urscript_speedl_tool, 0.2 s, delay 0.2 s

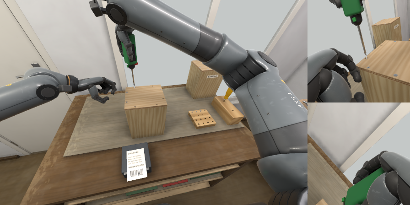R -108 165 457, 0 100 4, -42 -3 91, 35, tips 8 20 122, 26 69 124, 6 74 124, -15 76 121. L -191 321 385, 46 89 4, -41 25 -88, 8, tips 17 -30 107, 25 -64 109, 6 -44 75, -13 -40 66. Base. Head -8 43. Camera 575, 0 68 73, 100 0 0

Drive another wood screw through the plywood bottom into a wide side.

speedl(in_tool([0.001, 0.002, 0.013, 0.00, 0.00, 0.00]), a=5) # right
rq_move(202) # right
set_thumb([0.008, 0.002, 0.000]) # right
set_index([0.000, 0.000, 0.000]) # right
set_middle([0.000, 0.000, 0.000]) # right
set_ring([0.000, 0.000, 0.000]) # right
speedl(in_tool([0.000, 0.000, 0.000, 0.00, 0.00, 0.00]), a=5) # left
rq_move(234) # left
set_thumb([0.000, 0.000, 0.000]) # left
set_index([0.000, 0.000, 0.000]) # left
set_middle([0.000, 0.000, 0.000]) # left
set_ring([0.000, 0.000, 0.000]) # left
set_base([0.000, 0.000, 0.00])
set_head([0.00, 0.00])
